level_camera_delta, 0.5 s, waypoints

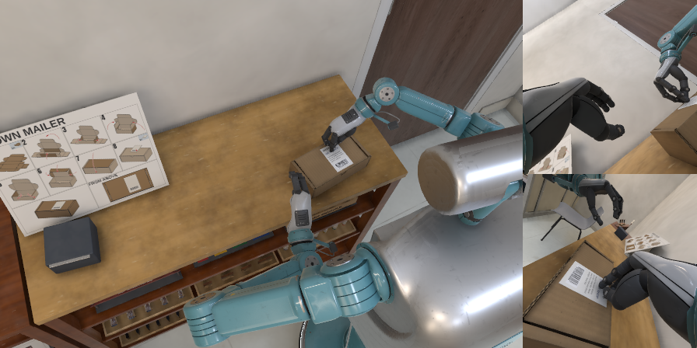R 249 1087 733, -19 98 -9, -90 -21 -39, 0, tips 14 44 118, 26 52 126, 3 48 125. L 124 1024 560, -13 42 90, 6 91 -42, 40, tips 15 -19 124, 21 -74 125, 4 -74 125. Base. Camera 1964, 3 87 50, 100 -3 0

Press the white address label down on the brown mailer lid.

R508476506501501499500t498497501i497498499m500502501 L500500500500500500501t500500500i500500500m500500500
